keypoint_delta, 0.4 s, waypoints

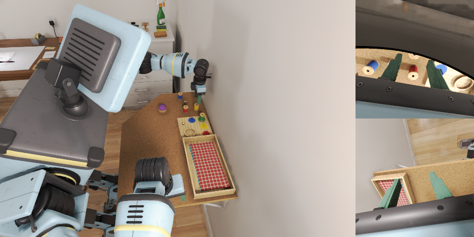R -2 639 244, 24 97 4, -96 24 -14, 60. L 133 724 860, 0 100 2, 15 2 -99, 52. Base. Camera 812, 2 72 69, 100 -2 0

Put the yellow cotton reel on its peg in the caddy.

L500529502500500502501502493 B500500500
